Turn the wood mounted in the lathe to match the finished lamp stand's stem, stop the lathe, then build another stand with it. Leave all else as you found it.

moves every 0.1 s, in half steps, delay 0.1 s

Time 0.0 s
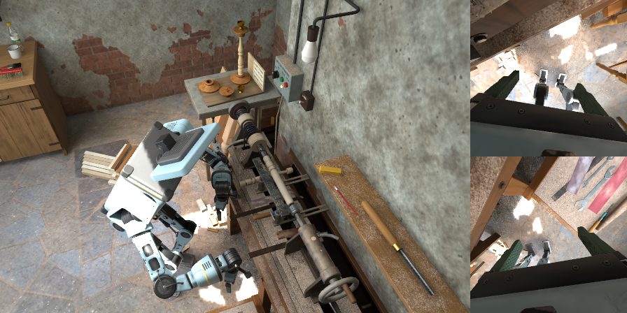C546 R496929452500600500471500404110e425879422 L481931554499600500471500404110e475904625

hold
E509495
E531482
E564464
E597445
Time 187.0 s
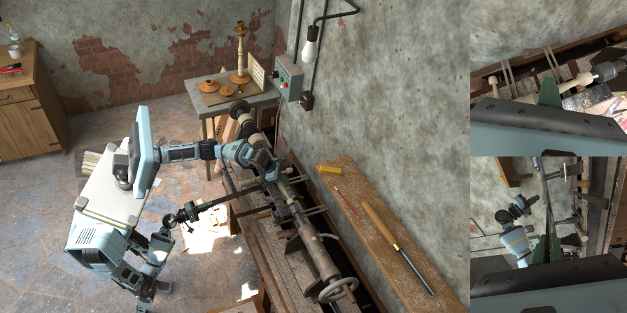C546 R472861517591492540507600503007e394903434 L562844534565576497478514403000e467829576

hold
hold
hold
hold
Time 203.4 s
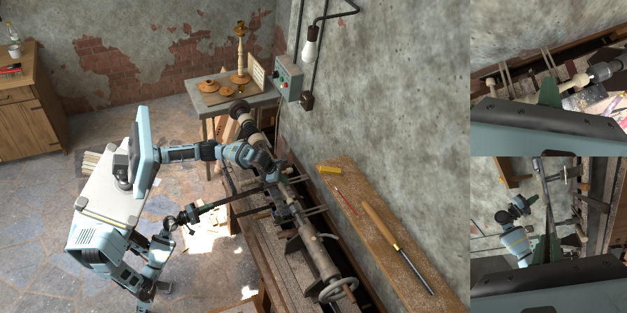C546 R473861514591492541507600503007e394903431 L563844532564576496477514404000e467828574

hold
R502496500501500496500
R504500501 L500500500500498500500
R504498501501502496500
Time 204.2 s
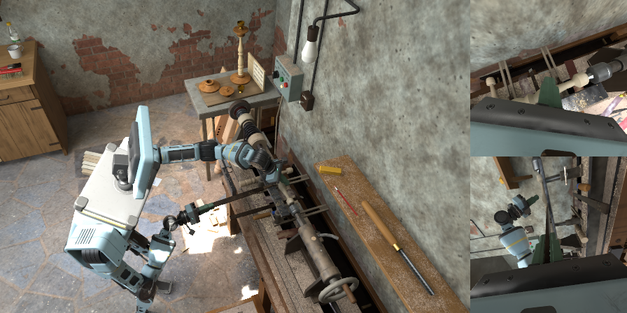C546 R474861514591492540507600503007e393903431 L563844531565576496477514404000e467828574

hold
hold
hold
R503498503501498496500
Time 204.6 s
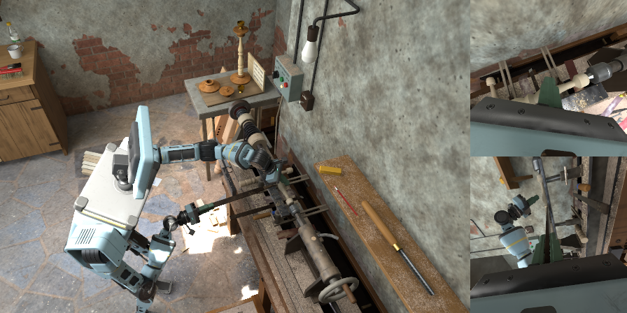C546 R474861514591492540507600503007e393903431 L563844532565576496477514404000e467828574

hold
hold
R504500501
hold
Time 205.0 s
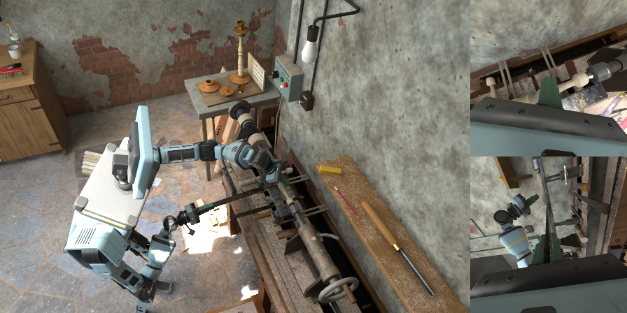C546 R473861514591492541508600503007e393903431 L563844531565576496477514404000e467828574

hold
hold
hold
hold
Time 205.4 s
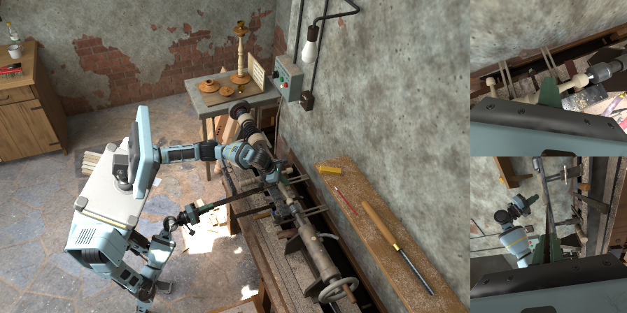C546 R473861514591492541508600503007e393903431 L563844532565576496477514404000e467828574

hold
hold
R498496498 L502500502
R495496497501500496500 L501500504
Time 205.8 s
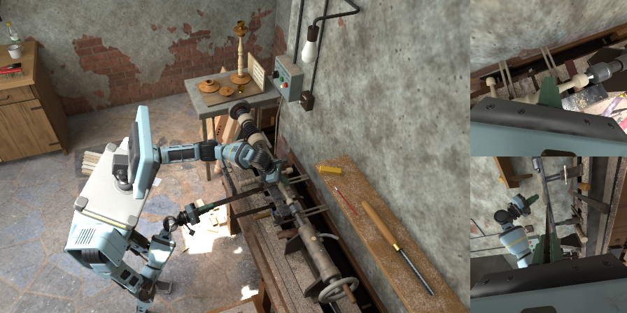C546 R473861514591492541508600503007e393903431 L563844532565576496477514404000e467828574

R489494502501500494500 L499500506
R489492512502500492500 L497500503
R489492522 L497500503
R490496524e497500520 L497500503
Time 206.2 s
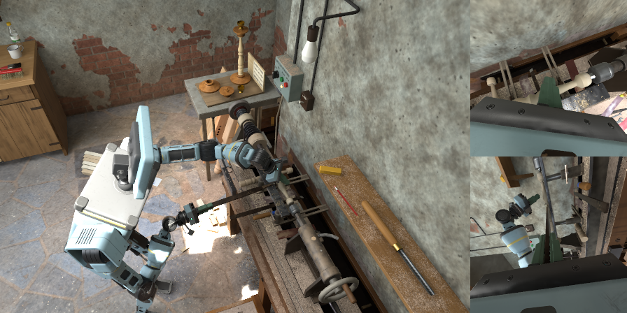C546 R472860515591490541510600503007e392904433 L563844533565576496477514404000e467829575

R494502517 L499500506
R501506506 L499498504
R508506502 L497500503
R512498503502500498500 L497500503500498500500
